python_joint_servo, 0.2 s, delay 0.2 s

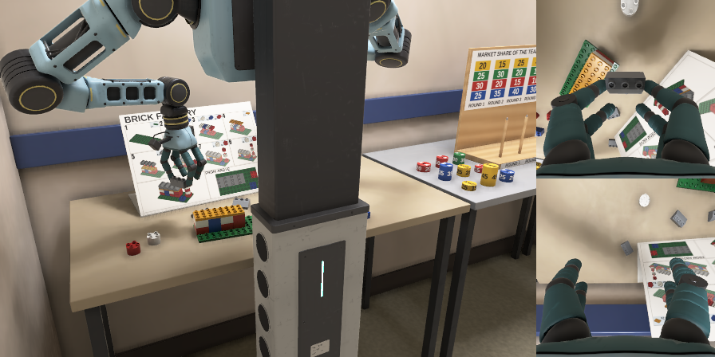R joints 42 54 -56 127 -115 100 153, 367 -186 256, 0 0 -100, 0 100 0, 112, tips 19 -66 131, 19 66 131, -19 66 131, -19 -66 131. L joints 17 60 -67 137 37 -80 -77, 247 166 140, 3 -7 -100, 85 52 -1, 43, tips 19 29 131, 19 -30 131, -19 -23 130, -19 23 130. Torso joints 812. Base. Camera -775 386 510, 86 -38 -35, -41 -91 -2
right.servo_j([0.735, 0.935, -0.970, 2.215, -2.012, 1.743, 2.665])
right.gripper.move(0.112)
right.move_thumb(0.019, -0.066, 0.131)
right.move_index(0.019, 0.066, 0.131)
right.move_middle(-0.019, 0.066, 0.131)
right.move_ring(-0.019, -0.066, 0.131)
left.servo_j([0.305, 1.056, -1.170, 2.388, 0.638, -1.391, -1.339])
left.gripper.move(0.043)
left.move_thumb(0.019, 0.029, 0.131)
left.move_index(0.019, -0.030, 0.131)
left.move_middle(-0.019, -0.023, 0.130)
left.move_ring(-0.019, 0.023, 0.130)
torso.move(0.812)
base.move(0.000, 0.000, 0.000)

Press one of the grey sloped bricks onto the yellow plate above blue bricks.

left.servo_j([0.347, 0.871, -1.388, 2.370, 0.512, -1.482, -1.721])
left.gripper.move(0.029)
left.move_thumb(0.019, 0.025, 0.130)
left.move_index(0.019, -0.021, 0.129)
